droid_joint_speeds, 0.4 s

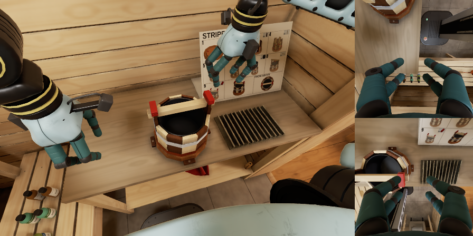R joints 123 62 -99 115 -70 99 -36, 412 -235 1095, 7 1 -100, 0 -100 -1, 49, tips 19 -33 131, 19 33 131, -19 33 131, -19 -33 131. L joints 142 46 -113 132 127 -81 75, 307 129 1071, 0 0 -100, -100 0 0, 39, tips 18 28 131, 19 -27 131, -19 -28 131, -19 27 131. Torso joints 673. Base. Head -15 54. Camera 123 -19 1364, 56 -15 -81, -26 -96 0

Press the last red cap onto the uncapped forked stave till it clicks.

[-0.01, 0.32, -0.14, -0.26, -0.17, 0.15, -0.58, 0.56, 0.000, 0.000, 0.000, 0.000, 0.000, 0.000, 0.000, 0.000, 0.000, 0.000, 0.000, 0.000, 0.00, 0.00, 0.00, 0.00, 0.00, 0.00, 0.00, 0.65, 0.000, 0.000, 0.000, 0.000, 0.000, 0.000, 0.000, 0.000, 0.000, 0.000, 0.000, 0.000, 0.000, 0.000, 0.000, 0.000, 0.00, 0.00]
